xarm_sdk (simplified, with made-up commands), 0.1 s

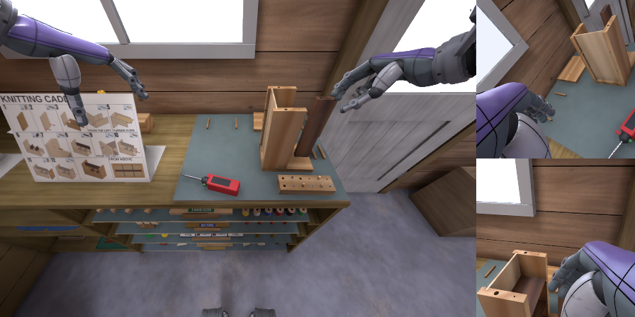R 493 -234 318, 9 55 -83, 99 -9 5, 38, tips 15 21 124, 24 73 125, 6 73 126, -10 40 66. L 444 241 335, 0 0 -100, -82 58 0, 96, tips 15 12 123, 21 -106 124, 4 -106 126, -12 -107 121. Base. Head 0 49. Camera 161 0 500, 66 0 -75, 0 -100 0
right.set_servo_cartesian([493.2, -233.9, 317.8, 176.5, -33.7, 87.0])
right.set_gripper_position(332)
right.move_thumb(15.2, 20.6, 124.1)
right.move_index(23.9, 72.9, 125.4)
right.move_middle(6.5, 73.4, 125.6)
right.move_ring(-10.4, 40.2, 65.7)
left.set_servo_cartesian([443.5, 241.2, 334.7, -180.0, -0.3, -125.3])
left.set_gripper_position(850)
left.move_thumb(14.7, 12.4, 122.9)
left.move_index(21.1, -106.1, 123.9)
left.move_middle(3.9, -106.0, 125.6)
left.move_ring(-12.4, -107.1, 121.1)
base.move(0.0, 0.0, 0.0)
head.move(0.0, 49.0)

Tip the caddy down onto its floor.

right.set_servo_cartesian([476.6, -233.3, 318.0, 175.7, -40.7, 87.0])
right.set_gripper_position(334)
right.move_thumb(15.3, 21.2, 124.1)
right.move_index(23.8, 73.0, 125.3)
right.move_middle(6.4, 72.6, 125.6)
right.move_ring(-10.4, 40.2, 65.8)
left.set_servo_cartesian([443.4, 241.1, 334.7, -180.0, -0.2, -125.3])
left.move_thumb(14.8, 12.9, 123.5)
left.move_index(21.0, -106.3, 124.5)
left.move_middle(3.9, -106.2, 125.6)
left.move_ring(-12.4, -107.2, 121.1)
base.move(0.0, -0.2, 0.0)
head.move(-0.1, 48.8)
